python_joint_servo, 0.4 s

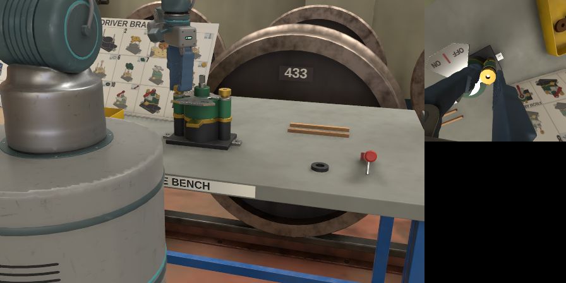R joints 17 27 116 1 36 38, 488 -141 987, 0 1 -100, 83 56 1, 28. Torso joints 247. Camera -670 -273 1251, 94 3 -33, 4 -100 1
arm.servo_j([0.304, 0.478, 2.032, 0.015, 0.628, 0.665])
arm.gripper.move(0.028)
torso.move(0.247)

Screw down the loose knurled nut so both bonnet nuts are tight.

arm.servo_j([0.302, 0.484, 2.021, -0.003, 0.634, 0.974])
arm.gripper.move(0.016)
